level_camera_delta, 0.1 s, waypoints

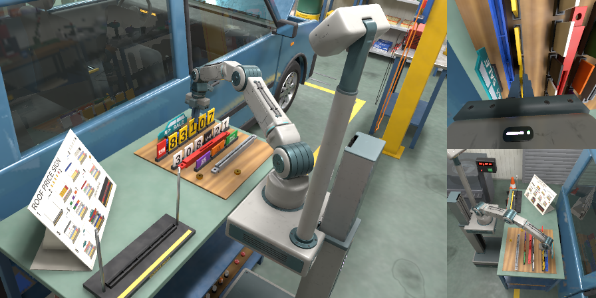R -51 963 1639, -7 99 -11, 84 0 -54, 5. Base. Camera 1905, 5 56 82, 100 -9 0

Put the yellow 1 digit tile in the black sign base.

R521453463500500500495 B500500500
